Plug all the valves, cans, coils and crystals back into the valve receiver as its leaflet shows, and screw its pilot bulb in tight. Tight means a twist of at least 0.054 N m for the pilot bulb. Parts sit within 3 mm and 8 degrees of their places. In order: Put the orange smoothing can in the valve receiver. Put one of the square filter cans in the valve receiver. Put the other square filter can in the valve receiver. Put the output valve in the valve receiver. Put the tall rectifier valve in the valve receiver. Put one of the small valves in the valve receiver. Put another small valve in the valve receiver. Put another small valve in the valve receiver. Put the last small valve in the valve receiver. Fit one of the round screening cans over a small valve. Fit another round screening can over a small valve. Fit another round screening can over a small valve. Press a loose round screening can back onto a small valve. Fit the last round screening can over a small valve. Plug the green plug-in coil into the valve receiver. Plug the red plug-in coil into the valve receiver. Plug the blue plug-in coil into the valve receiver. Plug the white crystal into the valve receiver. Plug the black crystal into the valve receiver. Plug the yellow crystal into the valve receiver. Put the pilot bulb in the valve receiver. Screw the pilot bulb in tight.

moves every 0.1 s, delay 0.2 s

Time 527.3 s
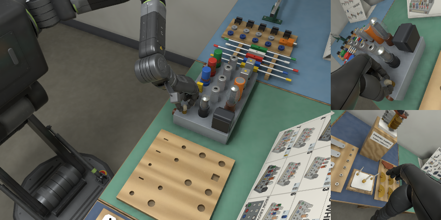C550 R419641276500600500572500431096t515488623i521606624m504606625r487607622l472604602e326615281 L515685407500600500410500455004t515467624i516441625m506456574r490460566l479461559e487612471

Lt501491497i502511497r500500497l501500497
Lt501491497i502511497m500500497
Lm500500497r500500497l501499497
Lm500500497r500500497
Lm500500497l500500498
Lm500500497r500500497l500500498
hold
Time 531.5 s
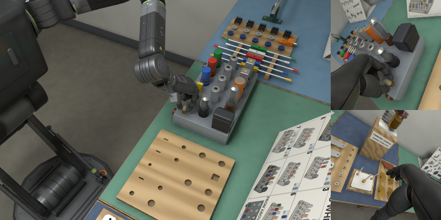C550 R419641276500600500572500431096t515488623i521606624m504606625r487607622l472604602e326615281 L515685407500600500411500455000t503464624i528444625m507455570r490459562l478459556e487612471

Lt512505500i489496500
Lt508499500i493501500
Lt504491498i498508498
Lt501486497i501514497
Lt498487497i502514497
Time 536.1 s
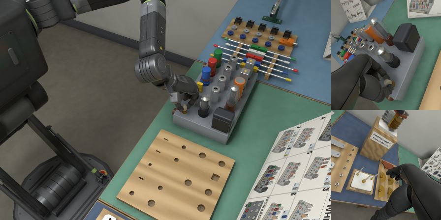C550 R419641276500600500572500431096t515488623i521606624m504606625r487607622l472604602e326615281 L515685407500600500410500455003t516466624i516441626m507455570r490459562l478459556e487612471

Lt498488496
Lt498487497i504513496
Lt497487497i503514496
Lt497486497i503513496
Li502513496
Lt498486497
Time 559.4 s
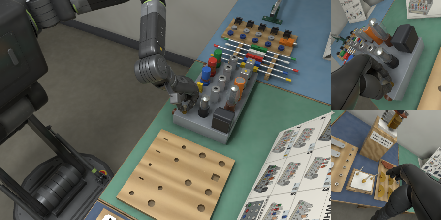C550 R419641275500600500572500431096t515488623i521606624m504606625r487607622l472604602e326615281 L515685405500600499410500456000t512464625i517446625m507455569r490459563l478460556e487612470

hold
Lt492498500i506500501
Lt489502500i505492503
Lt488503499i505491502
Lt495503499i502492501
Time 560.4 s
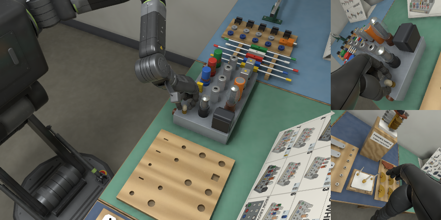C550 R419641276500600500572500431096t515488623i521606624m504606625r487607622l472604602e326615281 L515685407500600500410500455008t512470625i519438626m507455569r490459563l478460556e487612471

Lt502481495i502519495
Lt501480494i503521493
Lt497482494
Lt498481494i504520492
hold
Lt500480494i504521492
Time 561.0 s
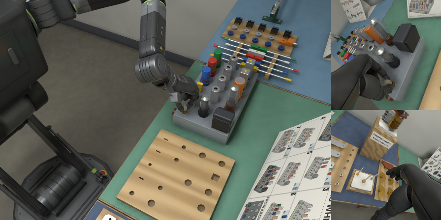C550 R419641276500600500572500431096t515488623i521606624m504606625r487607622l472604602e326615281 L515685407500600500410500456002t515466624i516442626m507455569r490459563l478460556e487612471

Lt500479494
Lt501480494
Li497510495
L503500505500500500500t503483495
Lt503483495
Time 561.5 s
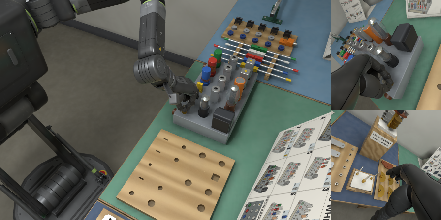C550 R418641275500600500572500431096t515488623i521606624m504606625r487607622l472604602e326615281 L514685406499600500410499456000t513461624i522457621m507455569r490459563l478460556e487612470

Lt491502500i503488505
L503500504t489503500i505486505
Lt490504500i504486504
Lt499505499i499490501
Lt507506500i492493500
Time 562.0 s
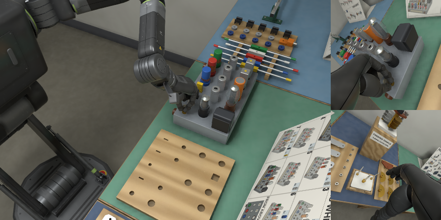C550 R419641276500600500572500431096t515488623i521606624m504606625r487607622l472604602e326615281 L515685406499600500410499456000t505464625i527447625m507455569r490459563l478460556e487612471

L499499500t512506500i489495500
Lt510502500i491498500
Lt506494498i496506498
Lt503484496i501516496
Lt501479494i503521494
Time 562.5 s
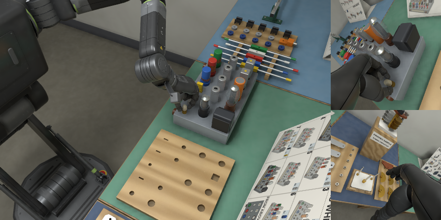C550 R419641276500600500572500431096t515488623i521606624m504606625r487607622l472604602e326615281 L515685407499600500410499456008t515470625i516438626m507455569r490459563l478460556e487612471

Lt497482494i504520493
Lt497481494i503520492
Li503520492
Lt499480494
Lt501479493
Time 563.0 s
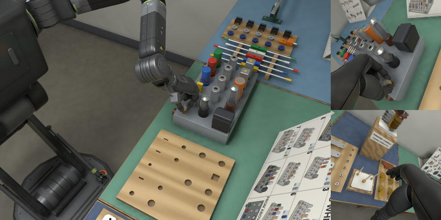C550 R419641275500600500572500431096t515488623i521606624m504606625r487607622l472604602e326615281 L515685406500600500410500456002t514466624i516443626m507455569r490459563l478460556e487612471

Lt501480494i499517492
Lt502481494
Lt503482495i499507497
hold
Lt493501500i504490504
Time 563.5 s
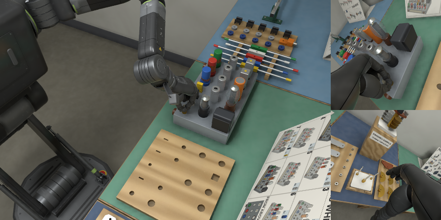C550 R419641275500600500572500431096t515488623i521606624m504606625r487607622l472604602e326615281 L514685405499600500410499456000t512461624i521456621m507455569r490459563l478460556e487612470

Lt489503500i505487504
Lt489503500i505487504
Lt496504499i501490502
Lt505506499i495493500
Lt511506500i490494500
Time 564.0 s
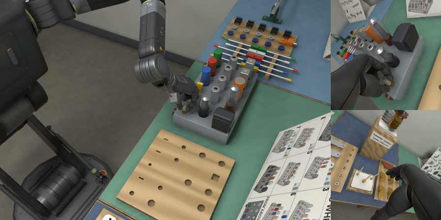C550 R419641276500600500572500431096t515488623i521606624m504606625r487607622l472604602e326615281 L515686407499600500410499456000t503464625i527444626m507455569r490459563l478460556e487612471

L499499500t512505500i490496500
Lt508498499i494503499
Lt504487497i499513497
Lt501480494i502520494
Lt497481494i503521493
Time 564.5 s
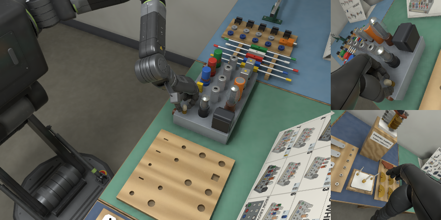C550 R419641276500600500572500431096t515488623i521606624m504606625r487607622l472604602e326615281 L515686407499600500410499456007t516469624i516440625m507455569r490459563l478460556e487612471

hold
hold
Lt499481494i504520492
Lt499480494
hold
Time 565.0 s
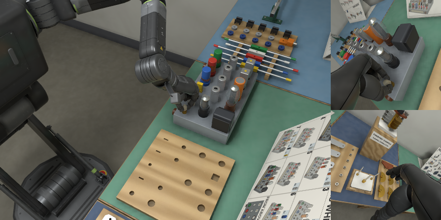C550 R419641275500600500572500431096t515488623i521606624m504606625r487607622l472604602e326615281 L515685406500600500410500456002t515466624i516442626m507455569r490459563l478460556e487612471

Lt500480494i500519492
Lt501481494
hold
Lt505486496i500503499
Lt501493498i501497501
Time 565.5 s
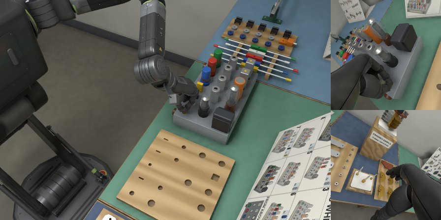C550 R419641275500600500572500431096t515488623i521606624m504606625r487607622l472604602e326615281 L514685405499600499410499456000t512461624i520456621m507455569r490459563l478460556e487612470

Lt495503500i503488503
Lt493507500i504485504
Lt494507500i502485504
Lt501506500i499485504
Lt506504500i495488503
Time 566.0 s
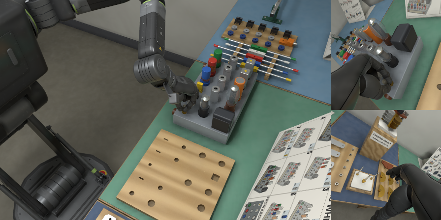C550 R419641275500600500572500431096t515488623i521606624m504606625r487607622l472604602e326615281 L515685406499600500410499456000t507467624i522450623m507455569r490459563l478460556e487612470

Lt507503500i493496501
Lt499500500i501501500
Lt500499500i500500499m500501503r500500502l500500502
Lt502500500i498498500m499501504l501501503
Lt504497500i496499500m499501504r500501503
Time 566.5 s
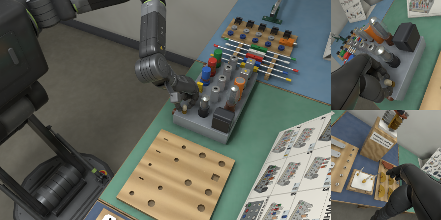C550 R419641276500600500572500431096t515488623i521606624m504606625r487607622l472604602e326615281 L515686407499600500410499456008t511470624i520439625m507455570r490459564l478460556e487612471

Lt503494500i497502500l500501502
Li499505500r500500501l500500501
Lt500495500m500500501
Lt500498500i500501500
Lt501494498i501504498m500500499r500500499l500500499
